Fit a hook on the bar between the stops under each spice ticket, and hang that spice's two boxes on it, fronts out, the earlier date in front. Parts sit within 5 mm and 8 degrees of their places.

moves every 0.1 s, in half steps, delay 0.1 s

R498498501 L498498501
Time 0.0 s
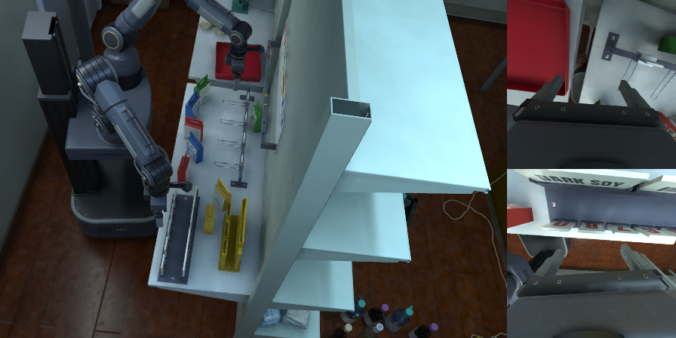C556 R462839425500600500510500400110e416745478 L519838576500600500509500400110e452756609

R498494501 L498494501
R498480501e500482500 L496482502e500482500
R497464504e500464500 L497464504e500464500
R496450502e500454500 L499450503e500456500
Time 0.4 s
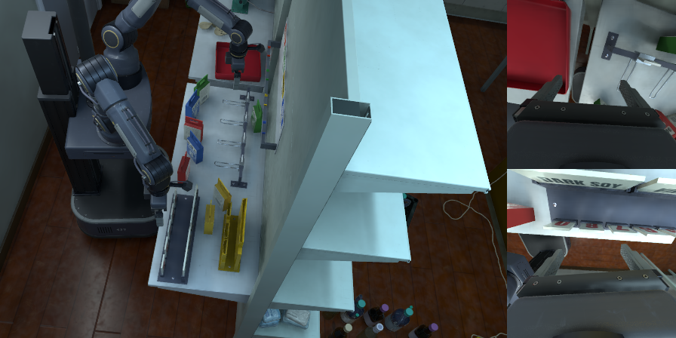C556 R462836425500600500510500400110e416744478 L519836576500600500509500400110e452755609

R498446501e497456504 L498446501e498456501
R498448501e498458501 L498448501e498456501
R497456504e500458500 L498456501e500458500
R496458502e502458499 L498460501e502458499
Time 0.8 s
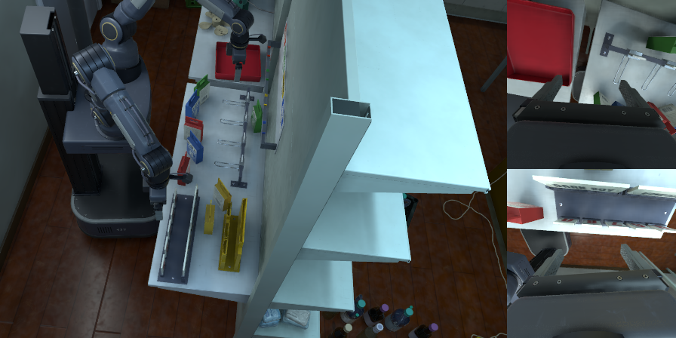C556 R462825425500600500510500400110e415734478 L519825576500600500509500400110e452745609

R498458501e502458499 L496460502e502458499
R498466501e503460496 L497466504e502460499
R499480503e504472496 L499480503e504474500
hold
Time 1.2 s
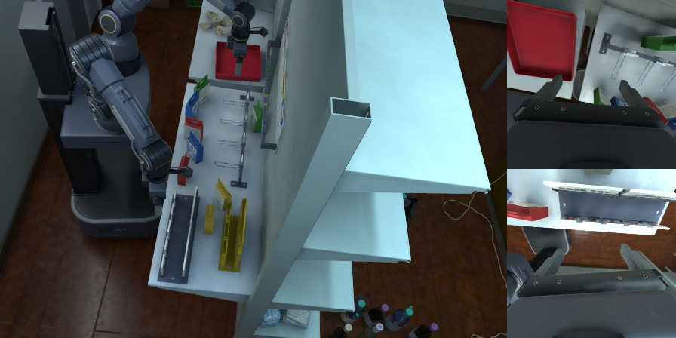C556 R462818425500600500510500400110e415725478 L519817577500600500509500400110e452736609

hold
R496498502
hold
L496498502
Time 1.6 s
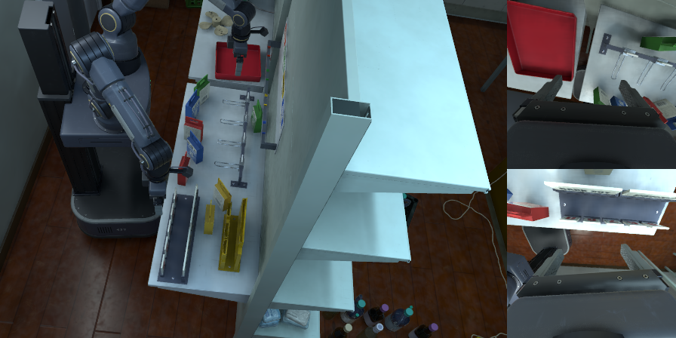C556 R462818425500600500510500400110e416724477 L519817576500600500509500400110e452735609

R498490501 L491494500
R498478501 L482488500
R496458502 L463474498
R497440504 L443462498
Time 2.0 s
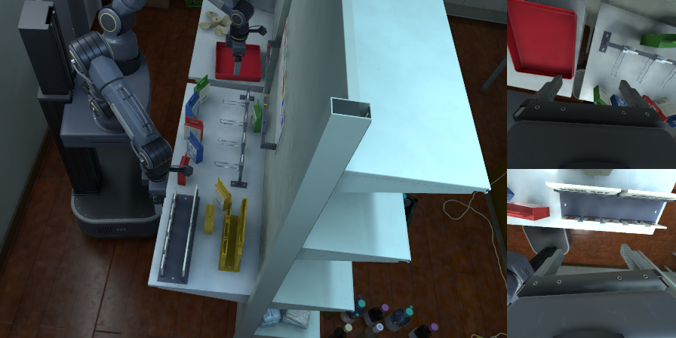C556 R462815424500600500510500400110e415724478 L517816576500600500509500400110e451734610

R497444504 L434454498
R496458502 L433452496
R498476501 L446462496
L463476498
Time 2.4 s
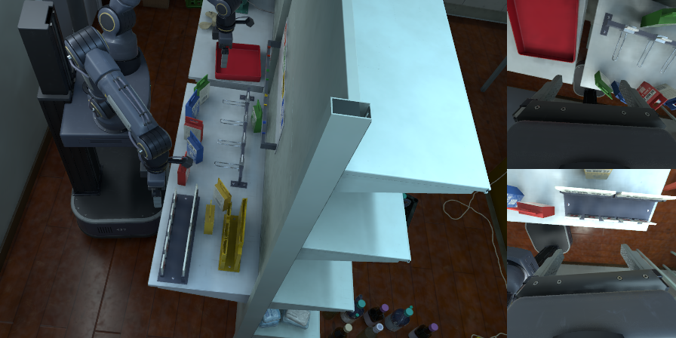C556 R462804425500600500509500400110e412723481 L504806575500600500509500400110e440727613

L482488500
hold
L496498502
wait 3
L496498502
R495496503 L495496503
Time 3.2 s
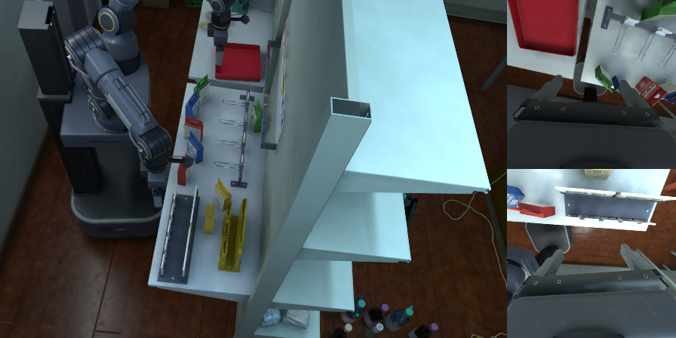C556 R462804425500600500510500400110e412723481 L501804575500600500509500400110e436726615

hold
hold
hold
hold
B500496499
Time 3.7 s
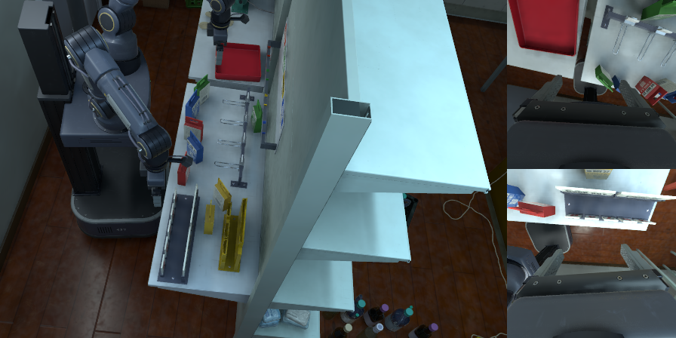C556 R462804425500600500510500400110e412723481 L500804575500600500509500400110e436726615

B500487496
B500475492
B500463489
R498502496500500500500 B500453486
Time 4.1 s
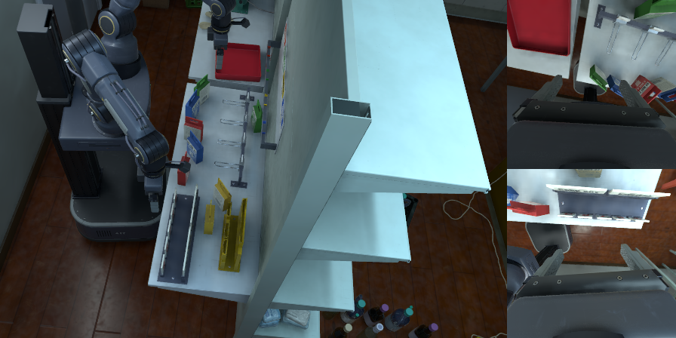C556 R460804417500600500508500400110e412723476 L501804567500600500508500400110e437726609

B500446484
B499440482
B499436481
B499433480
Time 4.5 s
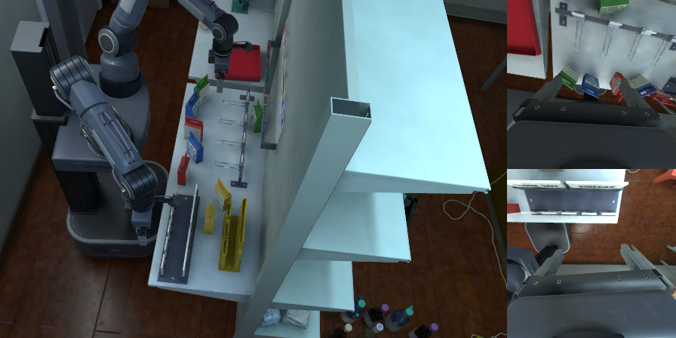C556 R455804390500600500503500400110e409723453 L504804537500600500503500400110e441726585

R498500497 B499435480
B499436480
B500442483
B500450485
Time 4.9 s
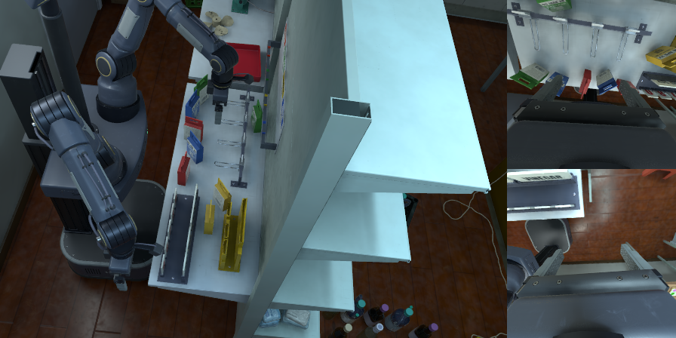C556 R447804358500600500497500400110e405723424 L504804502500600500497500400110e445726553

B500458487
B500469490
B500479494
hold
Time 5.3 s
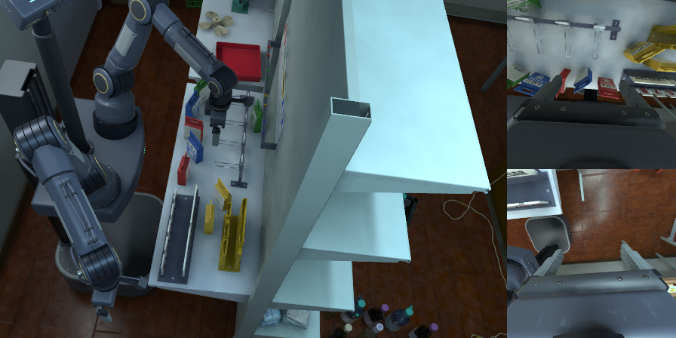C556 R442804340500600500494500400110e401722405 L504804482500600500494500400110e446725533

hold
hold
hold
hold
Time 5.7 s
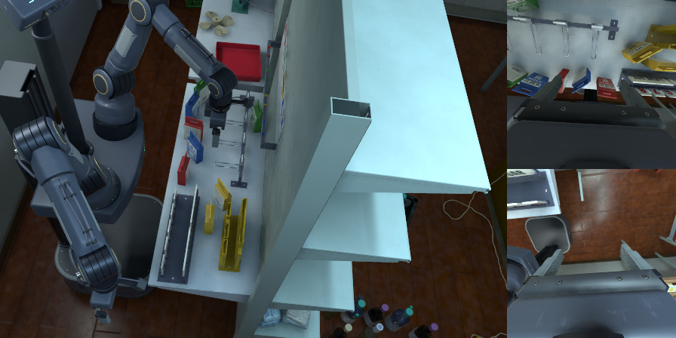C556 R441804340500600500494500400110e401722403 L504804482500600500494500400110e446726531

hold
hold
hold
E508503
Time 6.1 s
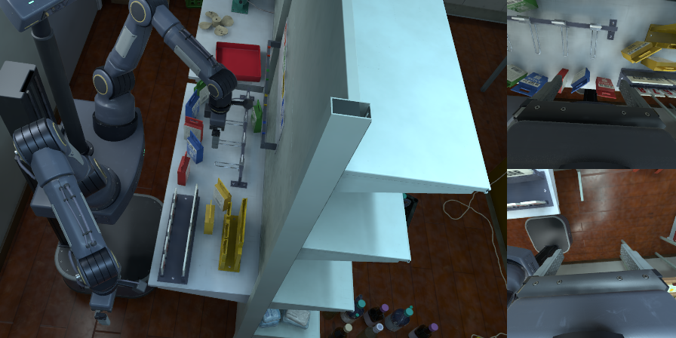C556 R441804339500600500493500400110e401723403 L504804481500600500493500400110e446726531

E531513
E564528
E598542
E621552
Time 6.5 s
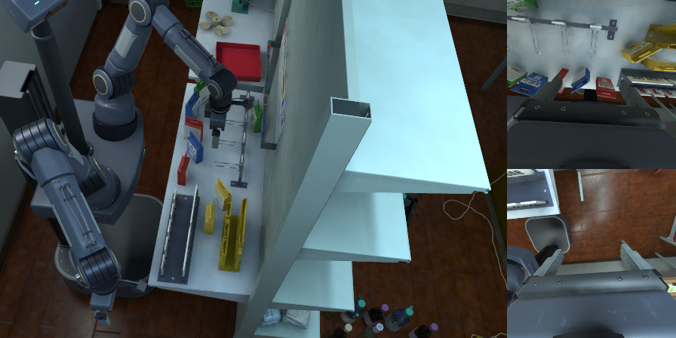C556 R441804339500600500493500400110e401723403 L504804481500600500493500400110e446726531

E629555
E619551
E594540
E558525
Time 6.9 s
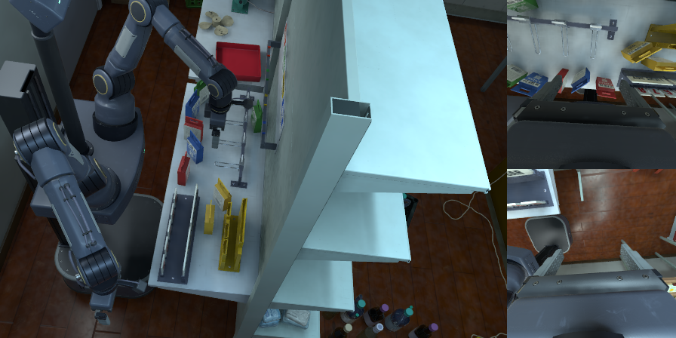C556 R441804339500600500493500400110e401723403 L504804481500600500493500400110e446726531

hold
hold
hold
hold
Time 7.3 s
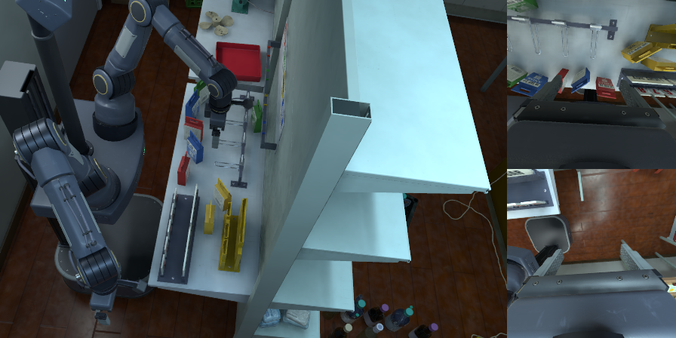C556 R441804339500600500493500400110e401723403 L504804481500600500493500400110e446726531

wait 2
L502500511499498496470
L508502522500496492500
L516504540499494484500
L523506556499490477500
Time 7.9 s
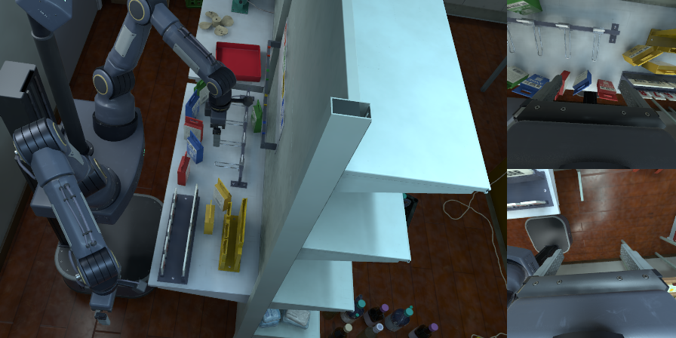C556 R441804339500600500493500400110e401723403 L505804484504600500495500400110e445725532

L530508574500486471500
L535510587501486465500
L538510592501486464500
L540510594502484462500
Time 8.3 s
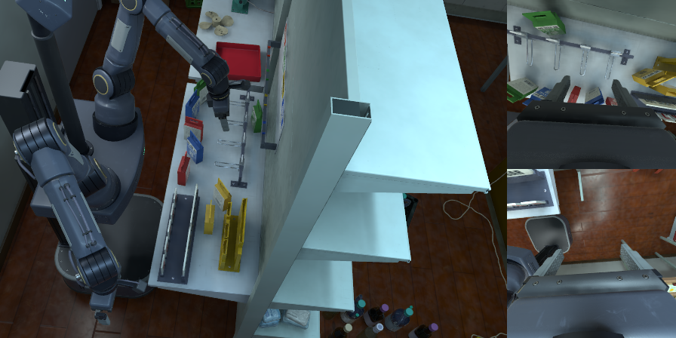C556 R441804339500600500493500400110e401723403 L512807500526596501505500400080e438723540

L547516591504484462500
L551524590506486462500
L558532585506488462500
L561536580505490464500
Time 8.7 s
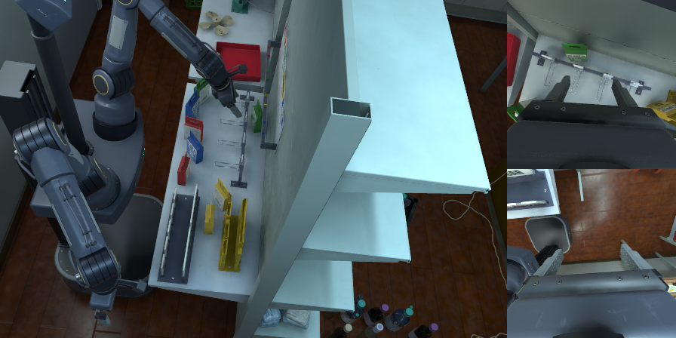C556 R441804339500600500493500400110e401723403 L523811519551586508516500401080e432722545

L558542563506494473500
L550544543504496480500
L538538524
L524524511
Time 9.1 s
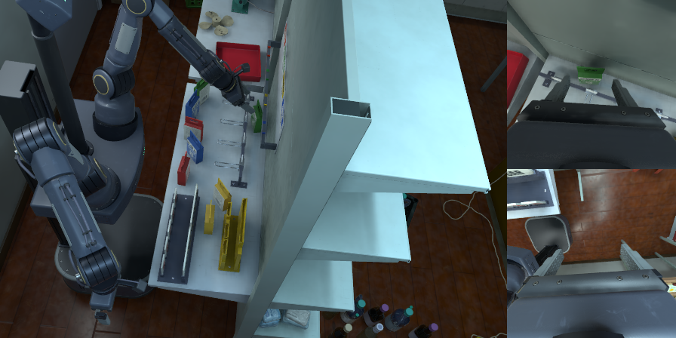C556 R441804339500600500493500400110e401723403 L535820531565575513520500402080e439724539

L511512506
hold
L500498500
hold
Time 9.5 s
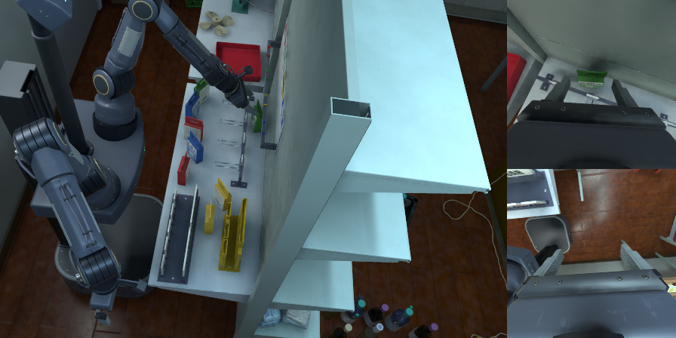C556 R441804339500600500493500400110e401723403 L537823531565575513520500402080e443725536

hold
hold
hold
L504506503500500498497
L513516505
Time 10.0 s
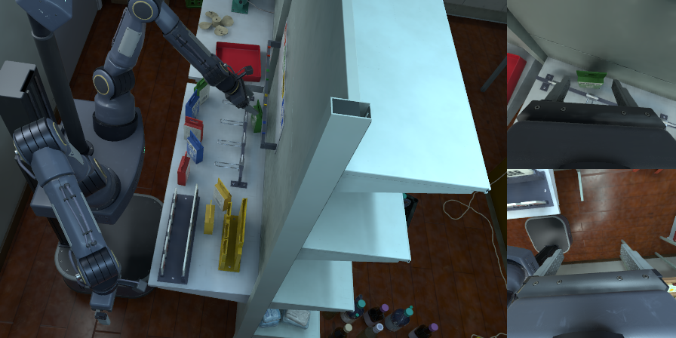C556 R441804339500600500494500400110e401723403 L537823531565575513520500402080e444725536

L525528507
L532536511500498500500
L529532510500498500497
L519520506
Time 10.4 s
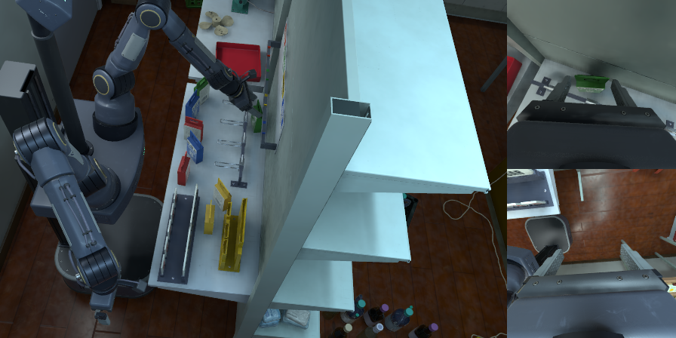C556 R441804339500600500493500400110e401723403 L542828532566574514521500402077e451728531

L507508504500500500497
L500502502
L498498502500500500497
hold
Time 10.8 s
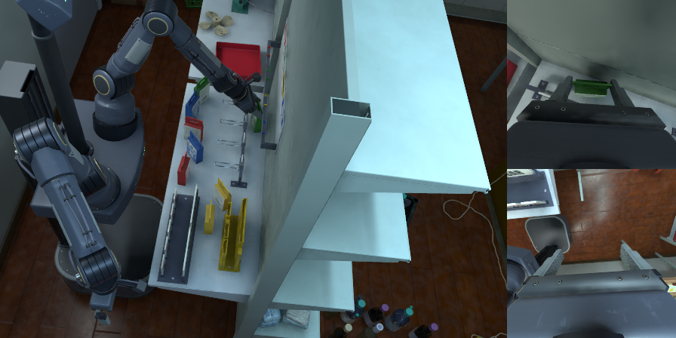C556 R441804339500600500493500400110e401723403 L545831533565574514521500402071e454730528

L498498502500500500497
hold
hold
L498484502500500500497
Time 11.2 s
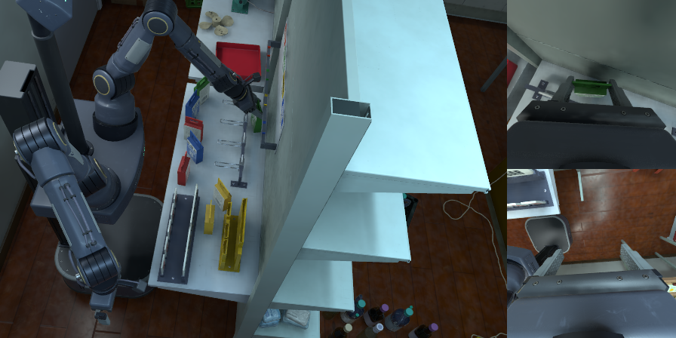C556 R441804339500600500493500400110e401723403 L545831533565575514521500402066e454730528

L498466502
L496442501498500498496
L495422503498500498509
L493408503500500500500
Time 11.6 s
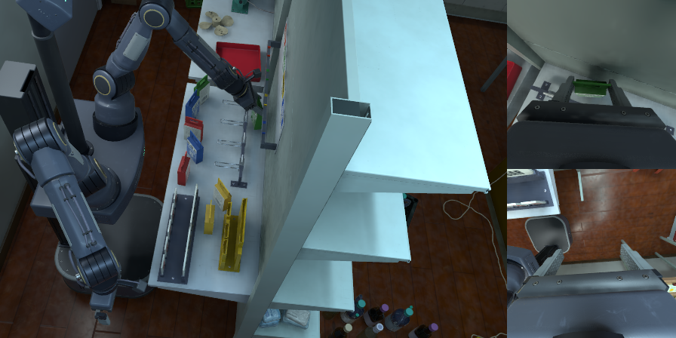C556 R441804339500600500493500400110e401723403 L545827533565575514521500402064e450728535

L485414503
L463436503
L434462505
L411482506500504500500
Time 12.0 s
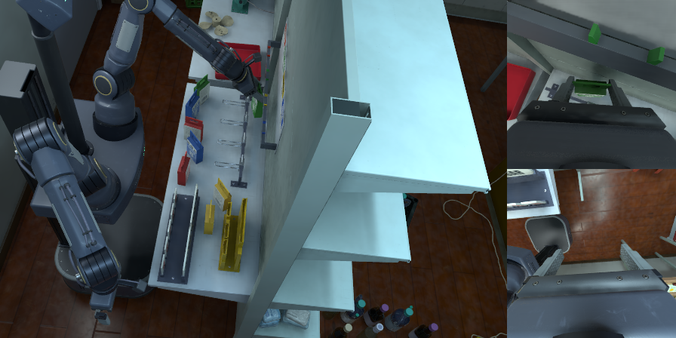C556 R441804339500600500493500400110e401723403 L541808533565574514521500402064e438724545

L400492508500508500500
L404502509500524500500
L416508509500542502500
L423512509500550502500
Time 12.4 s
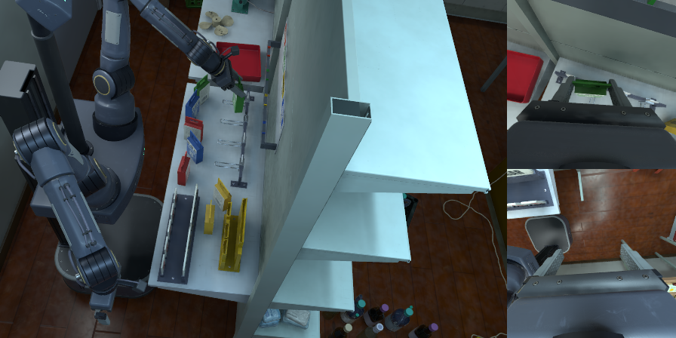C556 R441804339500600500493500400110e401723403 L522805535567574509513500401065e420723555

L439516508500548500500e434518542
L456520507500544498500e459520541
L464524505500544500500e471526549
L462528506500542500500e478534559
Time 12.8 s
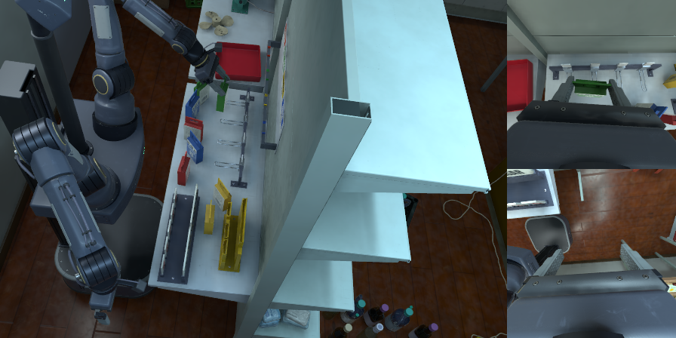C556 R441804339500600500493500400110e401723403 L509809536565574485478500402065e405727564

L464544507500540500500e495532556
L468562508502538500500e512536560
L479560504502528500500e521532547
L491546502e523518527
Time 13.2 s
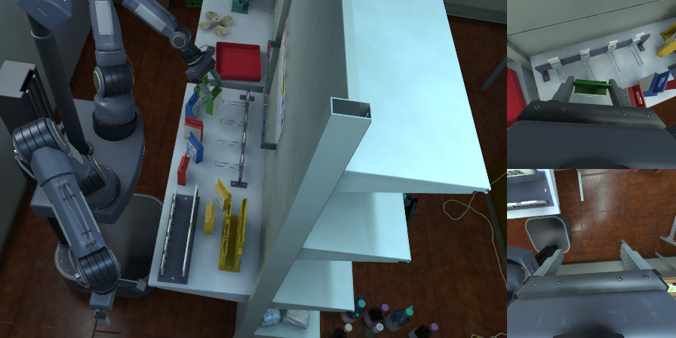C556 R441804339500600500493500400110e401722403 L501818537558574467451500413065e404734577

L496526501e518504510
L498508502e508498502
L498502502e500498498
Le500500498
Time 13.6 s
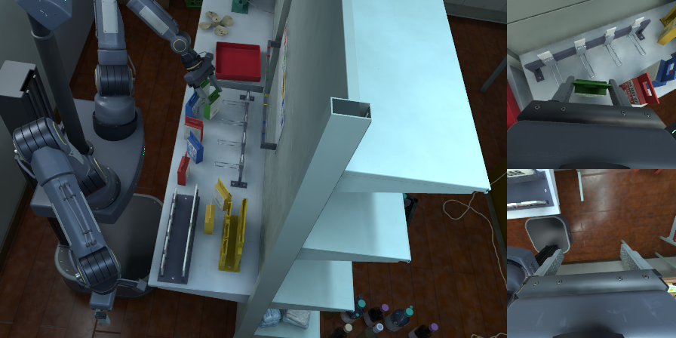C556 R441804339500600500494500400110e401722403 L500825537556574464446500416065e407736581

hold
hold
L500504502
L498510502
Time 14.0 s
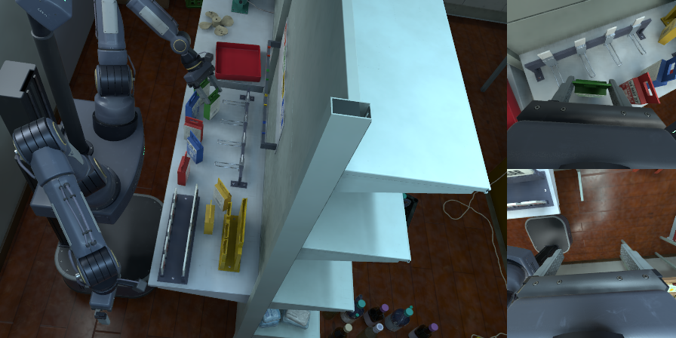C556 R441804339500600500493500400110e401723403 L500825537556574464446500416065e407736580

L498520500
L498528502
L500524502
L498514500
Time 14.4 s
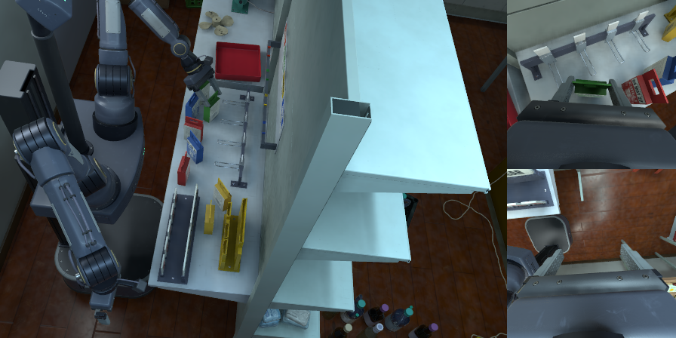C556 R441804339500600500493500400110e401723403 L500830538556574464446500416065e410737582

L498506500
hold
hold
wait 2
L498500502500500500513
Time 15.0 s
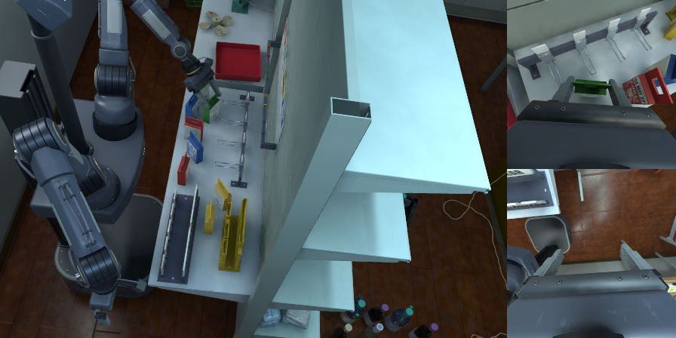C556 R441804339500600500493500400110e401722403 L500831538556574464446500416065e412738583

hold
hold
L500500500
hold
hold
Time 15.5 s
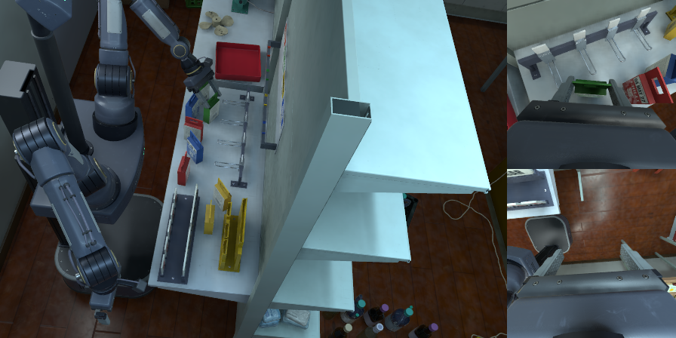C556 R441804339500600500493500400110e401723403 L500831538556574464446500416065e412738583

hold
hold
hold
hold
L493494503
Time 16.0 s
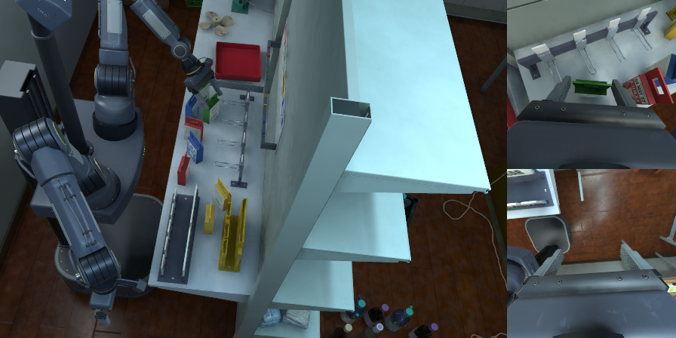C556 R441804339500600500493500400110e401723403 L500831538556574464446500416078e412738583

L486482507
L476470516
L471458523500498500500e429506496
L472452529502496502500e427504489
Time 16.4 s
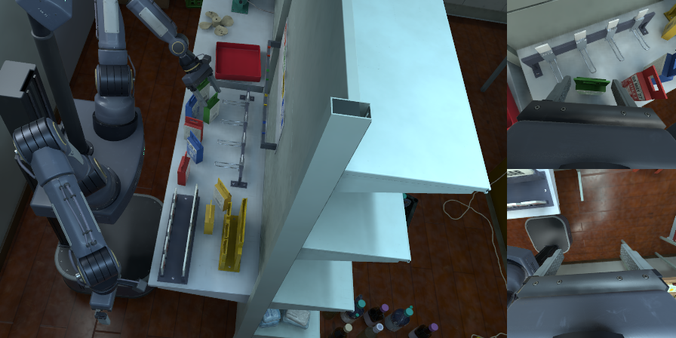C556 R441804339500600500493500400110e401723403 L498828539556574464446500416078e406738582

L492452537506488509500e456484466
L516458542507482514500e498466451
L534476534507480514500e535458450
L543496521504482511500
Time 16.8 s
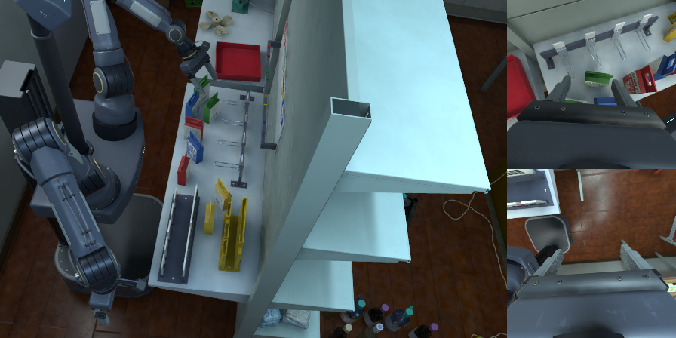C556 R441804339500600500493500400110e401723403 L496818547554579471453500412078e396735576

L546506516504482509500
L544508515504482509500
L542508513502484509500e585452385
L541510510503486505500e591460366
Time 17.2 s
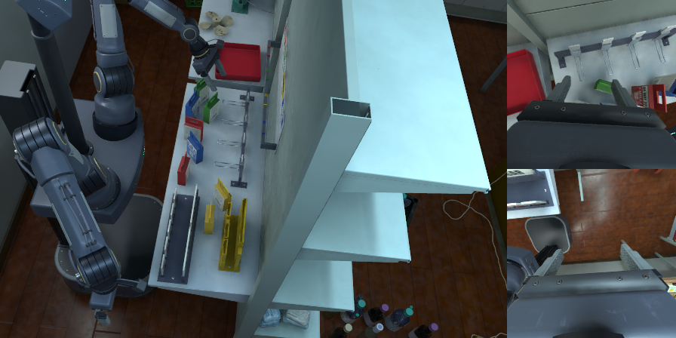C556 R441804339500600500493500400110e401722403 L505819551551584481465500406078e410726564

L539516508503486505500e585482395
L538516506501488504500e571496433
L536518505499488504500e562504456
L536518505501488504500
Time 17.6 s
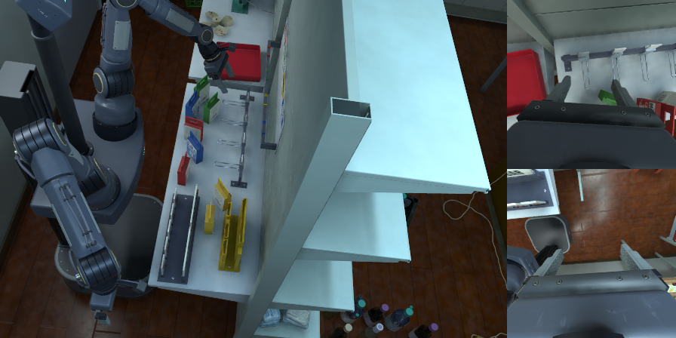C556 R441804339500600500493500400110e401723403 L514822552549586487475500403078e428721542

L538520504501488504500
L554528505501484506500
L566538505502480509500
L555534503502484509500
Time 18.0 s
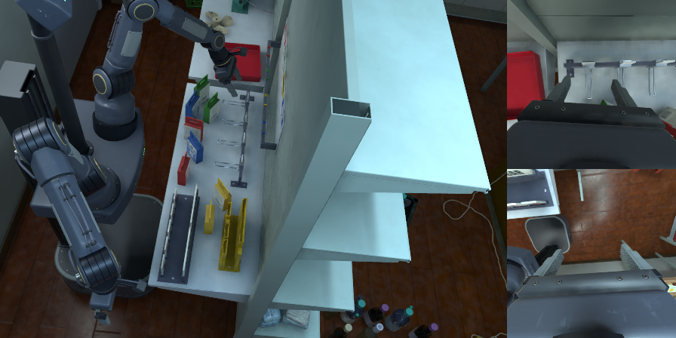C556 R441804339500600500493500400110e401723403 L524827553546589493485500401078e442724533

L533520501499490504500
L512506500500494502500
L502500502500498500500
hold
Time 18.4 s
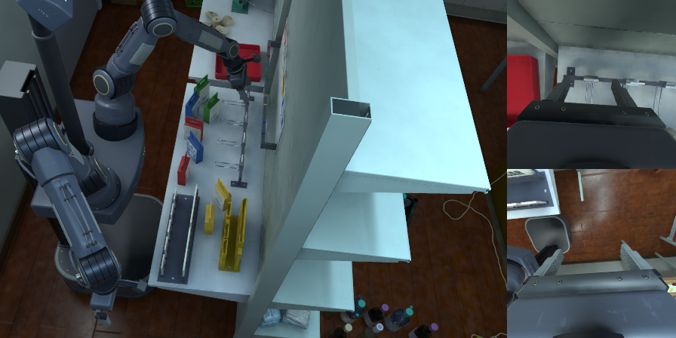C556 R441804339500600500494500400110e401723403 L532832553542591497494500400078e454729526

hold
L500512502500500500472
L504526501
L506532501
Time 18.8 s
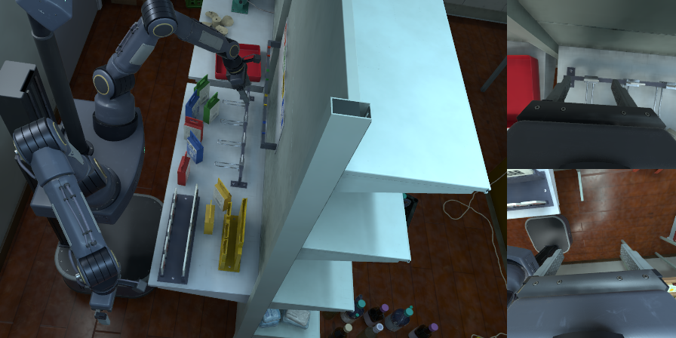C556 R441804339500600500493500400110e401723403 L532833553542591497493500400078e455730527

L504528501
L502516500
hold
hold
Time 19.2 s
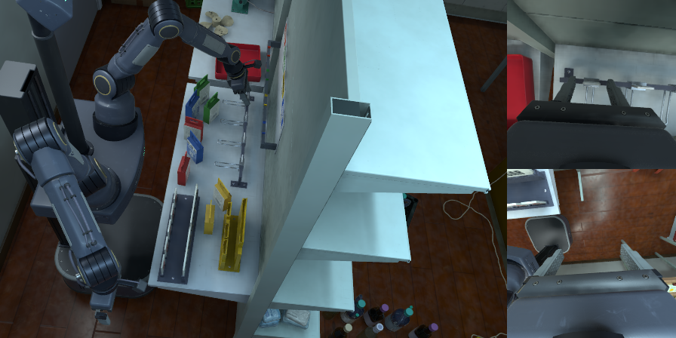C556 R441804339500600500493500400110e401723403 L534839553542591497493500400052e459732528

hold
hold
hold
L498500502500500500476
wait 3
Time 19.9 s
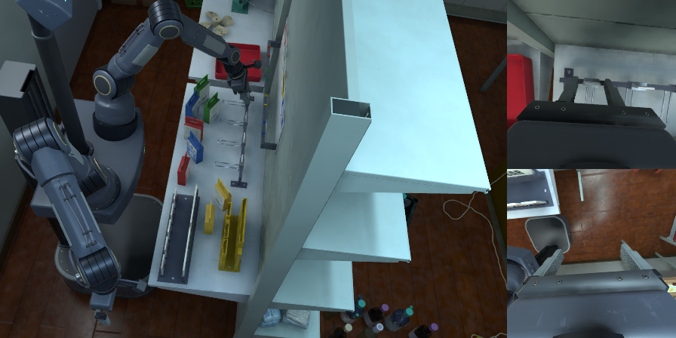C556 R441804339500600500493500400110e401723403 L534839553542591497493500400043e459732528

hold
hold
L498492502
L498480502
L498458502e481488484
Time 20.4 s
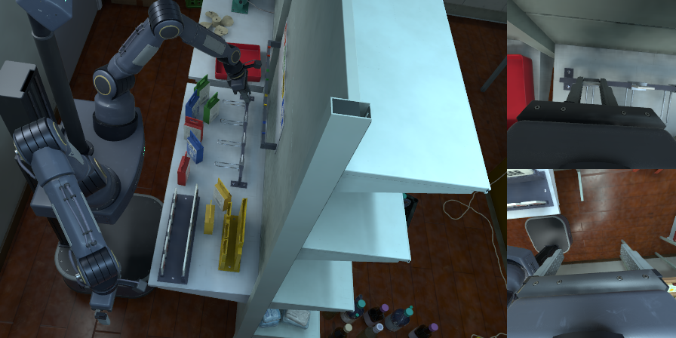C556 R441804339500600500493500400110e401723403 L534839553542591497493500400031e458732528

L496434499e468482477
L493410503e455476479
L491390506e446474485
L486382509e443474490
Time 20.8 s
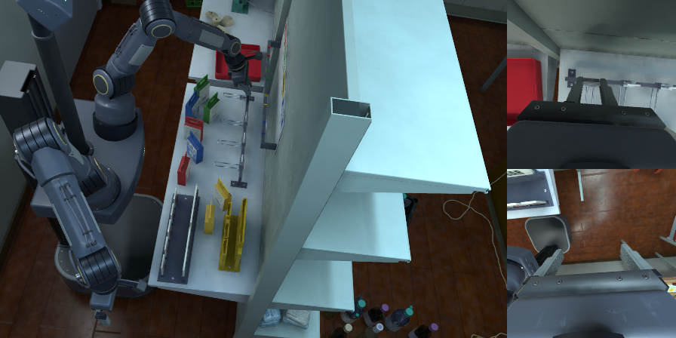C556 R441804339500600500493500400110e401723403 L533826554542591497493500400031e452728524

L485378513500500502500e446478495
L489378514e457484499
L493376513500500502500e467488501
L505380513e489496504
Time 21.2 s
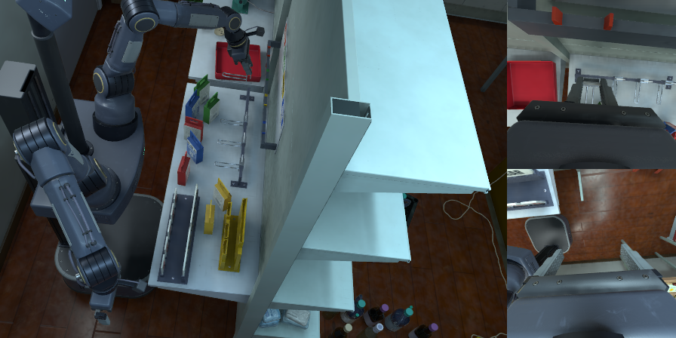C556 R441804339500600500493500400110e401723403 L531800556541591497493500400031e440723523

L522384513502500502500
L543400511
L560434506500500502500
L558468504500500502500
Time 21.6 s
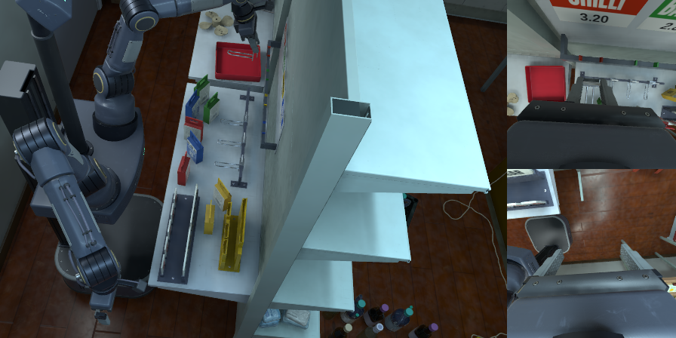C556 R441804339500600500493500400110e401723403 L535776558540592498494501400031e442724524

L543492501
L522500501
L508500502
hold
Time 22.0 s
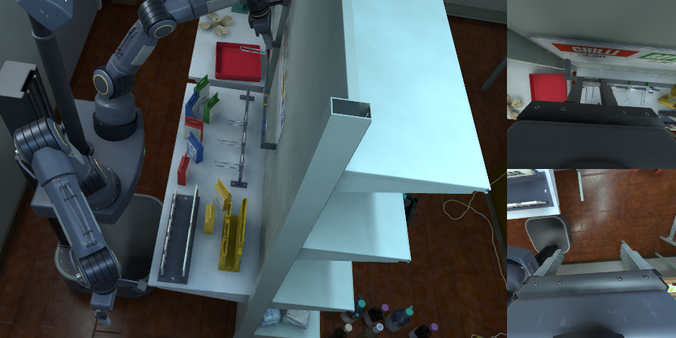C556 R442804339500600500494500400110e401723403 L545772558538592498494500400031e453729525

hold
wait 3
L498500500
hold
hold
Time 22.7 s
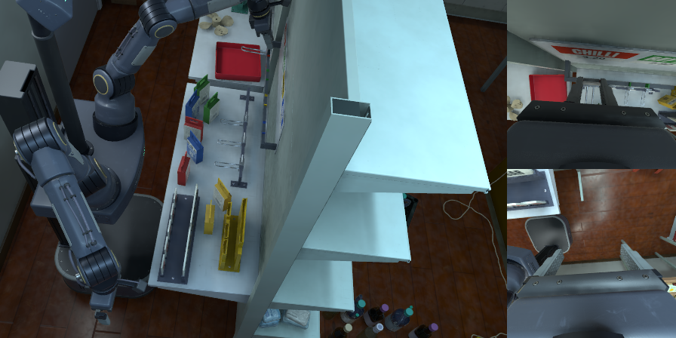C556 R441804339500600500493500400110e401723403 L545773558539592498494500400031e453729525

hold
L498506502
L500512502
L498520500
L496524501
